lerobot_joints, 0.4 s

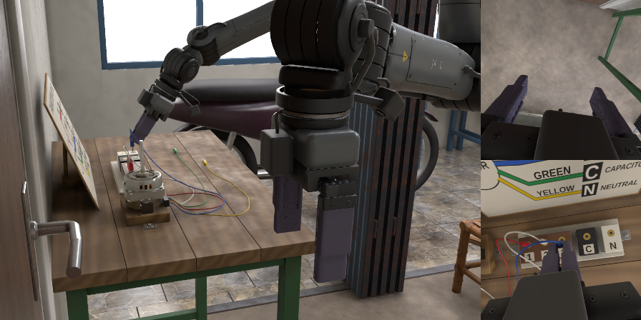R joints -30 31 11 96 -28 -28 35, 354 -452 106, 55 1 -83, 4 -100 2, 8. L joints -15 -3 28 123 14 -109 -41, 285 419 240, 0 0 -100, 0 -100 0, 94. Torso joints 697. Base. Camera 491 868 489, -28 -91 -32, -96 29 1
{"right_j1.pos": -30.3, "right_j2.pos": 31.4, "right_j3.pos": 11.5, "right_j4.pos": 96.3, "right_j5.pos": -27.6, "right_j6.pos": -27.5, "right_j7.pos": 34.8, "right_grip.pos": 9, "left_j1.pos": -14.7, "left_j2.pos": -2.8, "left_j3.pos": 28.0, "left_j4.pos": 122.5, "left_j5.pos": 13.8, "left_j6.pos": -108.7, "left_j7.pos": -40.9, "left_grip.pos": 100, "t1.pos": 696.9, "forward.pos": 0.0, "left.pos": 0.0, "turn_left.pos": 0.0}

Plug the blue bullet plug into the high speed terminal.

{"right_j1.pos": -26.9, "right_j2.pos": 30.0, "right_j3.pos": 9.4, "right_j4.pos": 90.9, "right_j5.pos": -25.4, "right_j6.pos": -24.7, "right_j7.pos": 32.8, "right_grip.pos": 0, "left_j1.pos": -14.7, "left_j2.pos": -2.9, "left_j3.pos": 28.0, "left_j4.pos": 122.5, "left_j5.pos": 13.8, "left_j6.pos": -108.7, "left_j7.pos": -40.9, "left_grip.pos": 100, "t1.pos": 696.9, "forward.pos": 0.0, "left.pos": 0.1, "turn_left.pos": 0.0}
